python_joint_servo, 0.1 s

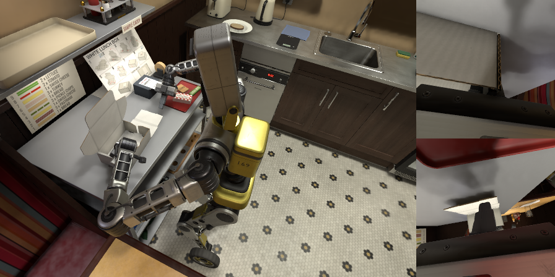R joints 91 68 -111 86 -37 63 -93, 444 -272 53, 0 74 -67, -100 1 0, 0. L joints 68 43 -81 115 48 -80 73, 472 139 26, 45 -4 -89, 0 100 -4, 9. Torso joints 402. Base. Camera -33 612 938, 14 -64 -75, -95 -30 9
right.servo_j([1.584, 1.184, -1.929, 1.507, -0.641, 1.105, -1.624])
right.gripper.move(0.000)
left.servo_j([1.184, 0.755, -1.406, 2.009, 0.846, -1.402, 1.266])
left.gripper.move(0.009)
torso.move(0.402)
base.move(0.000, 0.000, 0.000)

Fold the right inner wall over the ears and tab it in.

right.servo_j([1.565, 1.170, -1.936, 1.509, -0.661, 1.075, -1.623])
left.servo_j([1.144, 0.821, -1.370, 2.027, 0.868, -1.291, 1.258])
left.gripper.move(0.000)
